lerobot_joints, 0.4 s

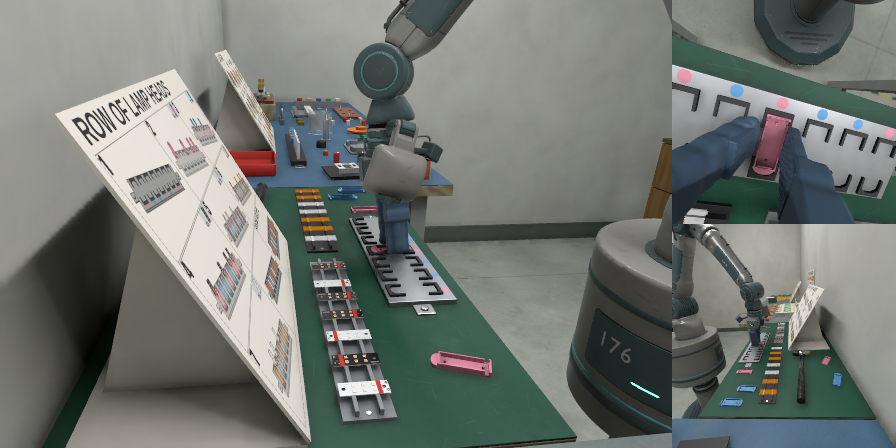R joints 33 28 115 8 45 -24, 419 -225 23, -6 16 -98, 27 95 14, 25. Torso joints 76. Base. Camera 783 357 310, -39 -85 -35, -91 40 2
{"j1.pos": 33.3, "j2.pos": 27.6, "j3.pos": 115.3, "j4.pos": 8.4, "j5.pos": 45.3, "j6.pos": -24.1, "grip.pos": 27, "t1.pos": 76.3, "forward.pos": 0.0, "left.pos": 0.0, "turn_left.pos": 0.0}

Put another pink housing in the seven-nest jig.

{"j1.pos": 33.3, "j2.pos": 26.2, "j3.pos": 114.9, "j4.pos": 8.2, "j5.pos": 47.1, "j6.pos": -23.6, "grip.pos": 27, "t1.pos": 76.3, "forward.pos": 0.0, "left.pos": -0.2, "turn_left.pos": 0.0}
